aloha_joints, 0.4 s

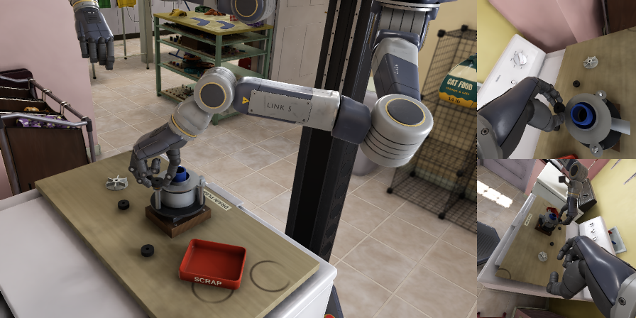R joints 68 93 -84 75 126 -84 -70, 480 -327 273, 0 0 -100, 22 98 0, 16, tips 17 25 107, 17 68 108, 6 43 74, -10 40 66, -22 39 60. L joints 25 69 -82 80 66 -57 4, 555 2 142, 0 0 -100, -65 76 0, 18, tips 15 -30 124, 24 -63 125, 7 -63 125, -10 -40 61, -21 -40 55. Torso joints 724. Base. Camera 913 550 567, -64 -59 -49, -71 70 7
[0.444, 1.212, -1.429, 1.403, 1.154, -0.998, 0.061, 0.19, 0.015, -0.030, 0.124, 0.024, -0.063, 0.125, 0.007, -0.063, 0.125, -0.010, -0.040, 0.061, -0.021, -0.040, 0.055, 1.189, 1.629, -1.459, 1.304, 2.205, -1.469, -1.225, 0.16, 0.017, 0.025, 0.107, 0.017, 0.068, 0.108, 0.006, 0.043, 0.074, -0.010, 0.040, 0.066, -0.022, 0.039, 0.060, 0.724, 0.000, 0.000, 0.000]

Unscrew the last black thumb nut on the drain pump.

[0.304, 1.174, -1.428, 1.506, 0.604, -1.338, 1.052, 0.04, 0.016, -0.037, 0.121, 0.023, -0.058, 0.124, 0.006, -0.059, 0.123, -0.010, -0.040, 0.058, -0.021, -0.040, 0.053, 1.190, 1.629, -1.459, 1.304, 2.205, -1.469, -1.225, 0.16, 0.017, 0.025, 0.107, 0.017, 0.068, 0.108, 0.006, 0.043, 0.075, -0.011, 0.040, 0.066, -0.021, 0.039, 0.060, 0.724, 0.000, 0.000, 0.000]
